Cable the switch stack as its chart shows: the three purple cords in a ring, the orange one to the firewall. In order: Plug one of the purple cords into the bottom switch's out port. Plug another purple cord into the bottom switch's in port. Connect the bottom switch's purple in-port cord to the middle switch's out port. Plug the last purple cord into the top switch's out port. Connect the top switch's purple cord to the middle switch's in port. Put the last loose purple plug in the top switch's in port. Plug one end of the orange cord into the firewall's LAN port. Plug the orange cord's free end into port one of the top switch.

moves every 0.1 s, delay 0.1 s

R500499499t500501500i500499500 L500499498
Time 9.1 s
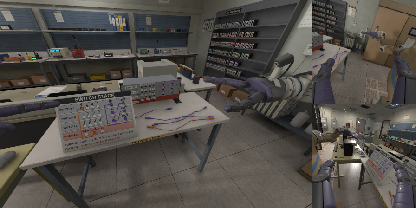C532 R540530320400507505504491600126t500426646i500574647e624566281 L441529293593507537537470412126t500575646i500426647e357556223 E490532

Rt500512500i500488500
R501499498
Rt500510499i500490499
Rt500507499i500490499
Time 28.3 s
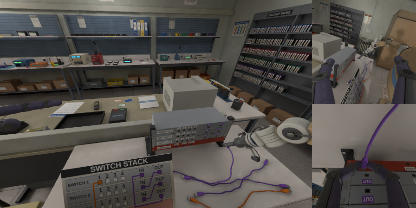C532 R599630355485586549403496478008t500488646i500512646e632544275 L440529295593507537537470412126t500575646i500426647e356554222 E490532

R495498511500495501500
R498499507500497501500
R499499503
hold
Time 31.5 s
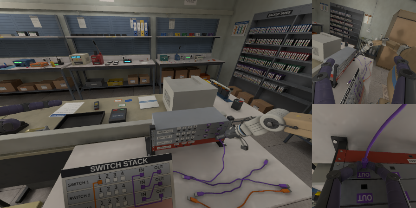C532 R595630368481586547404493474007t500489645i500512645e624544287 L440529296593507537537470412126t500575646i500426647e356554223 E490532

R497498508
R498498507
hold
R498498505
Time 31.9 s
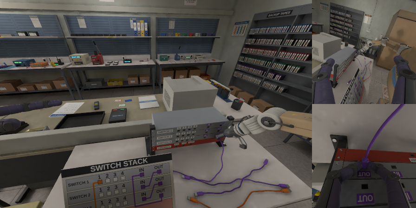C532 R595630369481586547404493474006t500490645i500513645e623544289 L440529296593507537537470412126t500575646i500426647e356554223 E490532

hold
hold
hold
hold
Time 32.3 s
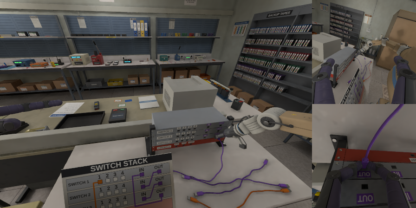C532 R595630370481586547404493474006t500490645i500513645e623544290 L440529296593507537537470412126t500575646i500426647e356554223 E490532

hold
hold
R499497503
R499497501
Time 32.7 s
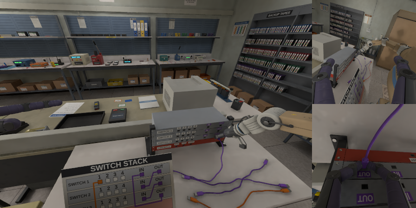C532 R595630369481586547404493474006t500489645i500513645e623544290 L440529296593507537537470412126t500575646i500426647e356554223 E490532

R499497499
R499497497501500500500
Rt500528484i500458470
hold
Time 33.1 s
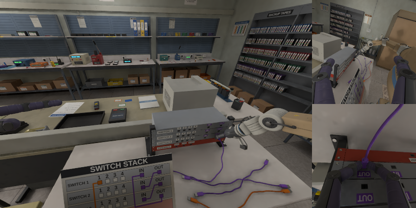C532 R595630368481586548404493474007t500489645i500512645e624544287 L440529295593507537537470412126t500575646i500426647e356554222 E490532

hold
E492505
R500497498 E468520
E435540
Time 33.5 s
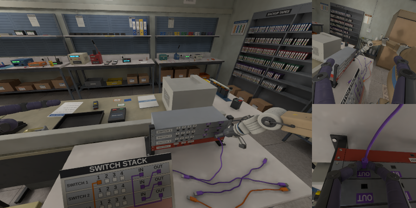C532 R592630370480586548404493473007t500489645i500512645e623544289 L439528294592507538539470413126t500575646i500426647e356553220 E489532

E403559
E385570
E385570
E404559
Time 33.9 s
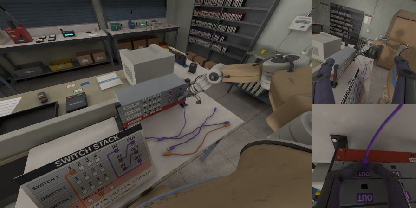C546 R530625398463586536422493437007t500489645i500512645e589539336 L418524269570507571570470435126t500575646i500426647e371549168 E466546

E439537
hold
hold
hold
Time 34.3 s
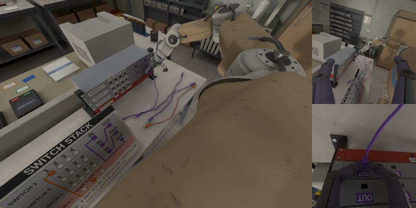C556 R484622404455586525442493419007t500489645i500512645e558536359 L411521249548507587585470456126t500575646i500426647e393546139 E450556

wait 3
Rt500523487i500465477
R500498499t500509496i500485493
Rt500499500i500501500
Rt500497500i500503500
Rt500496500i500504500
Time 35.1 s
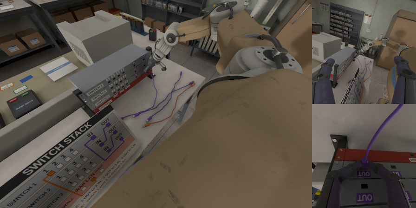C556 R483622404455586525443493418009t500488645i500513646e557536360 L411521249548507588585470456126t500575646i500426647e393546138 E450556

R501498499t500491500i500508500
R502494498
R504490496i500505501
R506485492500498500500
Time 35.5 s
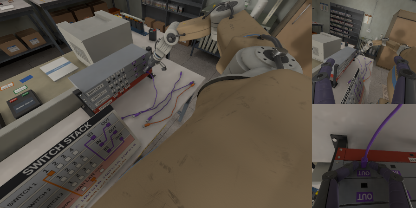C556 R483621404455586524443493418024t500479646i500520646e558536360 L411521249548507588585470456126t500575646i500426647e393546139 E450556

R507482488500495500500
R507484480501490500500
R507491471501484499500
R507500461500478499500
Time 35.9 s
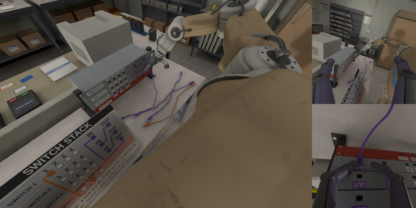C556 R486615398453586522449494414028t500477646i500522647e564534358 L411521249548507588585470456126t500575646i500426647e393546139 E450556

R507508454500474499500
R507512451501472499500
R506513450501471500500
R506514450501471500500
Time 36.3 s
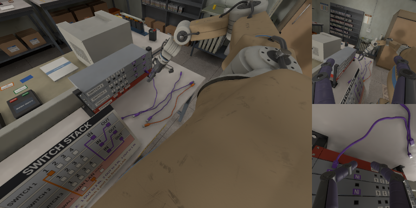C556 R488618379450586505484496401028t500477646i500522647e570535356 L411521249548507588585470456126t500575646i500426647e393546139 E450556

R507514449501470500500
R506514449501470500500
R506515449501470500500e490500505
R505516451501471500500
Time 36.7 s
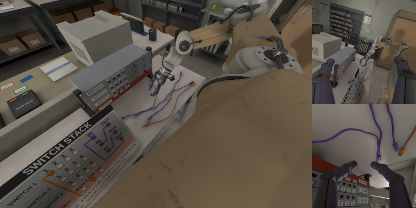C556 R491625357452587484528498404028t500477646i500522647e571537356 L411521249548507588585470456126t500575646i500426647e393546139 E450556

R505517455501472500500
R504518464500477500500e483510505
R502517472500481501500e482511505
R500513484500488501500
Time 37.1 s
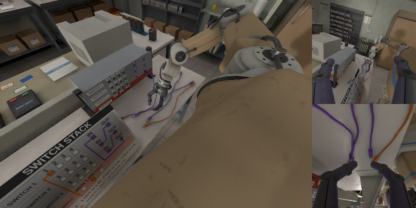C556 R493633337462587468564499423028t500477646i500522647e564539358 L411521249548507588585470456126t500575646i500426647e393546139 E450556

R499509492501493500500
R500505497
hold
hold
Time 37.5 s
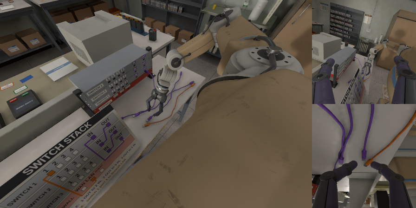C556 R492638333466587464574500432028t500477646i500522647e560541359 L411521249548507588585470456126t500575646i500426647e393546139 E450556

hold
R499502498
R497507496499500500500
R496513494
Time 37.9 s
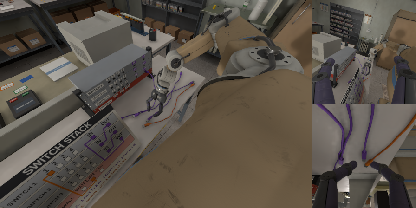C556 R492639332466587464573500432028t500477646i500522647e559542360 L411521249548507588585470456126t500575646i500426647e393546139 E450556

R495517494500501501500
R496516494
R497514495
R499509497
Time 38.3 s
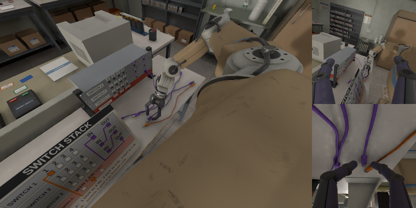C556 R490646330466586463573500432028t500477646i500522647e555546360 L411521249548507588585470456126t500575646i500426647e393546139 E450556

R500505499
hold
R501500500
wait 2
R500500500500500500500t500504500i500495500
hold
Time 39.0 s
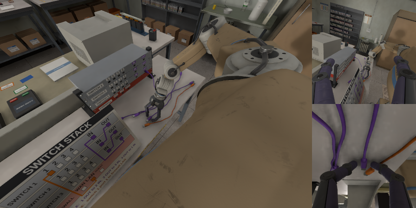C556 R489648329466586463573500432028t500477646i500522646e553548360 L411521249548507588585470456126t500575646i500426647e393546139 E450556

hold
Rt500504500i500495500
Rt500504500i500495500
Rt500504500i500495500
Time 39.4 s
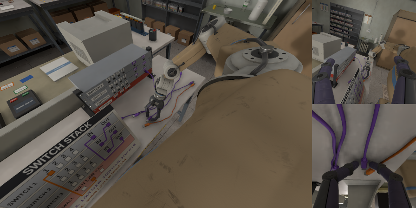C556 R489648329466586463573500432020t500481646i500518647e553548360 L411521249548507588585470456126t500575646i500426647e393546139 E450556

Rt500504500i500495500
Rt500504500i500495500
Rt500504500i500495500
Rt500501500i500498499
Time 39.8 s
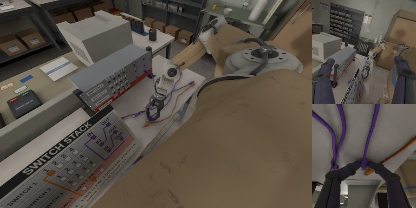C556 R489648329466586463573500432012t500486646i500514647e553548360 L411521249548507588585470456126t500575646i500426647e393546139 E450556

Rt500511495i500481491
Rt500522487i500466479
R502500500t500530481i500457469
Rt500529482i500459471
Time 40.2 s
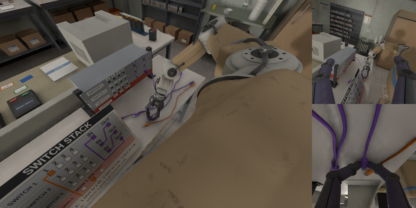C556 R489648329466586463573500432007t500488645i500512646e553548360 L411521249548507588585470456126t500575646i500426647e393546139 E450556

Rt500523487i500464478
Rt500517492i500472485
Rt500511495i500479491
hold
Rt500514494i500477489
R500497500500501500500t500519491i500471484
R500493500500502500500t500522488i500467480
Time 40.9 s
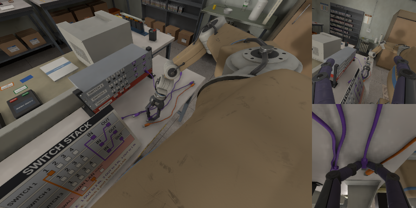C556 R490648329466586463573500432008t500488645i500512646e553548360 L411521249548507588585470456126t500575646i500426647e393546139 E450556

R499488502500505500500t500517492i500474487
R497483507500509500500t500512494i500480490
R494481516499515500500
R490482524499521500500
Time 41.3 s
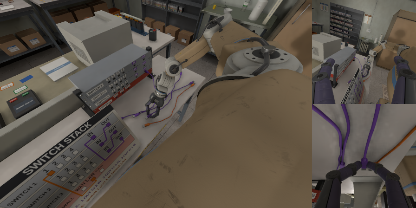C556 R488643332462586467565500424008t500488645i500512646e556545360 L411521249548507588585470456126t500575646i500426647e393546139 E450556

R487483531499525500500
R485485535499528500500
R486486536499529500500
R488486538499530500500e499493501
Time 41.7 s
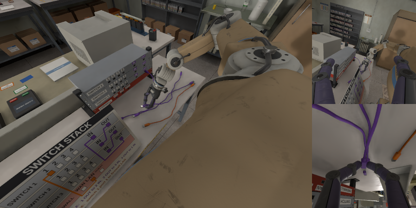C556 R482636347452586483531498405008t500488645i500512646e561543359 L411521249548507588585470456126t500575646i500426647e393546139 E450556

R491484538499530500500e500492501
R494483537500529500500t500515493i500478489
R499482536500529500500t500514494i500479490
R503480535499530500500t500513494
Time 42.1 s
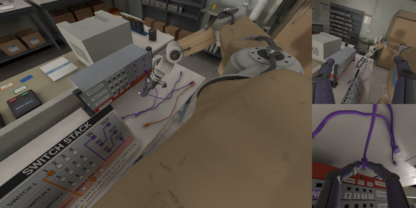C556 R478629364449586504486496401008t500488645i500512646e561540359 L411521249548507588585470456126t500575646i500426647e393546139 E450556

R504481532499528501500i500480491
R503484529500525501500t500515493i500478489
R499489523500520500500t500514494i500479490
R493493518500515500500t500513494i500480490
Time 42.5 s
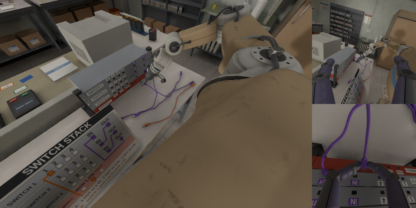C556 R479622379454586522449495414008t500488645i500512646e562538359 L411521249548507588585470456126t500575646i500426647e393546139 E450556

R491497512500510500500i500480491
R492499507500506500500
R495499503501503500500
R499499501
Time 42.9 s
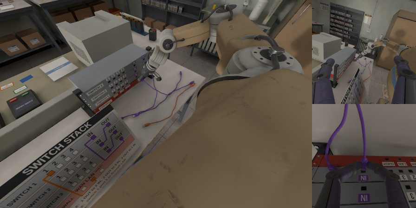C556 R476622384457586528438494422008t500488645i500512646e557538360 L411521249548507588585470456126t500575646i500426647e393546139 E450556

hold
R501499499500500500500
hold
hold
R499499500500501499500
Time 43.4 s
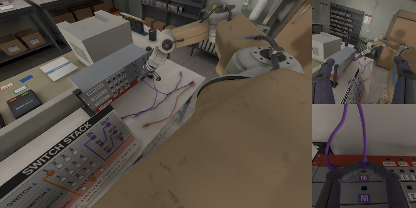C556 R476622384457586529437495422008t500488645i500512646e556538360 L411521249548507588585470456126t500575646i500426647e393546139 E450556

R498499501
R497498501500501498500
R496498502500502498500
R495498502
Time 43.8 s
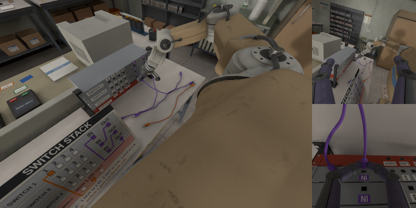C556 R475622385459587529436496423008t500488645i500512646e554538361 L411521249548507588585470456126t500575646i500426647e393546139 E450556

R496499503501501499500
R496499503
R497499503
R498498502
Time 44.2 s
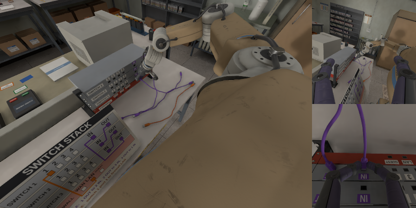C556 R473622386461587530435498424008t500488645i500512646e550538361 L411521249548507588585470456126t500575646i500426647e393546139 E450556

R499498501
R499498500
Rt500514494i500479490
Rt500517492i500474487
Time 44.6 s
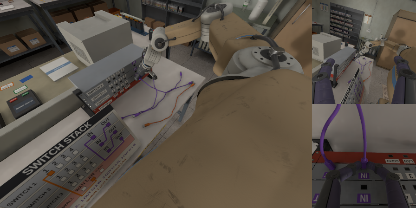C556 R472622387461587530435498424008t500488645i500512646e549538362 L411521249548507588585470456126t500575646i500426647e393546139 E450556

Rt500520489i500470483
Rt500525486i500464478
R499499501t500527484i500461474
R498499502t500529483i500459471
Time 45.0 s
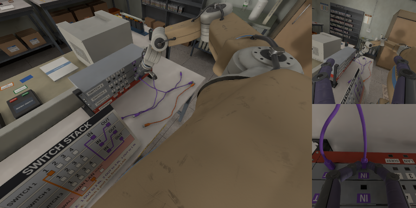C556 R472622387461587530435498424007t500488645i500512646e549538362 L411521249548507588585470456126t500575646i500426647e393546139 E450556

R496499503t500528483e493497501
R495499504500500500500
R495499505
R494499505
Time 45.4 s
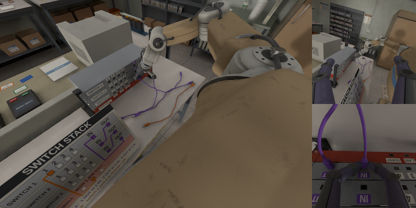C556 R470622388462587530435498424006t500489644i500512646e547537362 L411521249548507588585470456126t500575646i500426647e393546139 E450556

R493499505
R494499505
R496499504
hold
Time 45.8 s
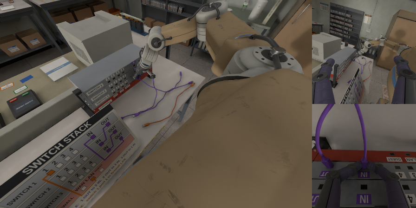C556 R469622389462588530435498424006t500489644i500512645e545537362 L411521249548507588585470456126t500575646i500426647e393546140 E450556

hold
hold
R498499501
R499498500
R501498499
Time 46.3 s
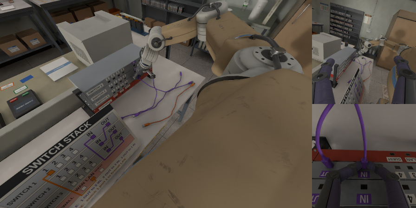C556 R469622389462587530435498424006t500489644i500512645e545537362 L411521249548507588585470456126t500575646i500426647e393546140 E450556

R502498498
R502498498
R502498498t500526485i500461474
Rt500520490i500468482
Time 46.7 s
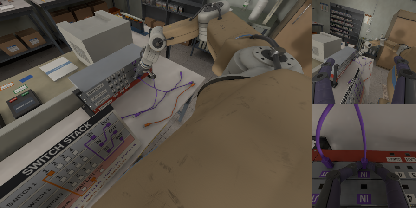C556 R470622388461587530435498424006t500489644i500512646e547537362 L411521249548507588585470456126t500575646i500426647e393546139 E450556

Rt500514494i500476488
Rt500511495i500481491
Rt500504498i500493497
R501499499t500500499i500501500
R501499500t500498500i500503500
R500499500t500496500i500504500
Rt500492501i500508500
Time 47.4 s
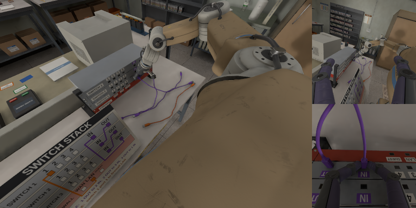C556 R470622388461587530435498424012t500486645i500514646e547537362 L411521249548507588585470456126t500575646i500426647e394546139 E450556

R501498499
R503495498
R504491497
R507485496500501500500t500499500
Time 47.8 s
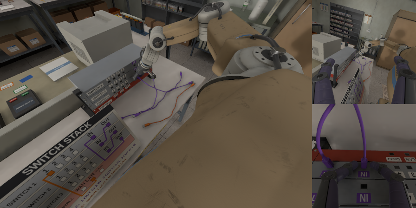C556 R470621388461587530435498424026t500479646i500521646e547537362 L411521249548507588585470456126t500575646i500426647e394546139 E450556

R512482497500502500500
R521484498500505500500
R530488501500509500500
R541496505500512500500
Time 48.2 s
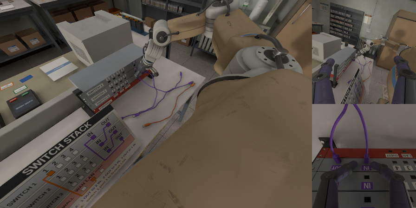C556 R476615387463587532432498427028t500478646i500522646e553534361 L411521249548507588585470456126t500575646i500426647e394546139 E450556

R549504509500515500500
R553509512500517499500
R554511515500517499500
R554512518501517499500
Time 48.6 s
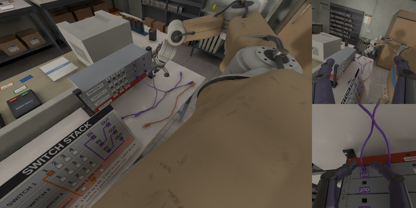C556 R495616391471587539418498443028t500478646i500522646e567535357 L411521249548507588585470456126t500575646i500426647e393546139 E450556

R554513521501518499500
R550512523500517500500
R551513526500518500500
R550513528501518499500
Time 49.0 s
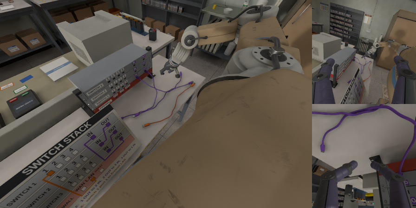C556 R518622401482587546406499466028t500478646i500522646e578537352 L411521249548507588585470456126t500575646i500426647e393546139 E450556

R546513529501517499500
R542514531501517499500
R537516531501516499500
R528516527501513500500e482504511
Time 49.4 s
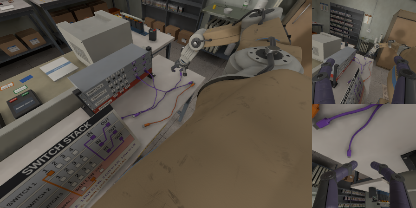C556 R539629414496587549400500492028t500478646i500522646e580538351 L411521249548507588585470456126t500575646i500426647e393546139 E450556

R519515520501510500500
R510511512501507500500
R505508504500504499500
R501503501
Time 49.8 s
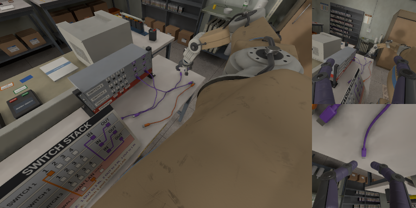C556 R549636423504587549400500508028t500478646i500522646e573540354 L411521249548507588585470456126t500575646i500426647e393546139 E450556

hold
hold
hold
hold
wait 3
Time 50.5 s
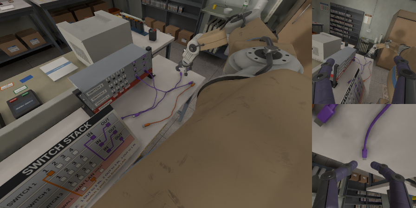C556 R549638424505587549400500509028t500478646i500522646e572541355 L411521249548507588585470456126t500575646i500426647e393546139 E450556

R500502500
R500506501500499501500
R500512503500498501500
R500516504501497500500
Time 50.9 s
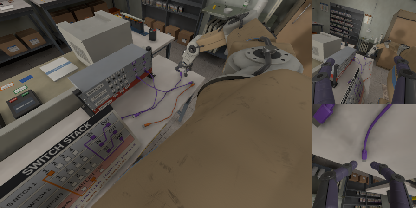C556 R549640425504587549400500508028t500478646i500522646e571542355 L411521249548507588585470456126t500575646i500426647e393546139 E450556

R500516503
R501513503
R501508501
R500504500
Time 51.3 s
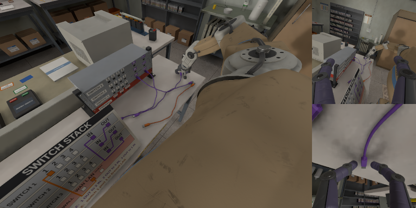C556 R549647426503587550400500506028t500478646i500522646e566546357 L411521249548507588585470456126t500575646i500426647e393546139 E450556

R500501499
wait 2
Rt500504500i500496500
hold
Rt500504500
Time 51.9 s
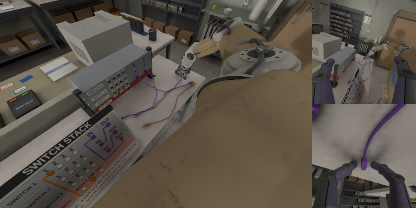C556 R549648427503586550400500506027t500478646i500522646e565547357 L411521249548507588585470456126t500575646i500426647e393546139 E450556

R500500499500499501500t500505500i500496500
Ri500496500
Rt500505500i500496500
R499500499t500505500i500496500
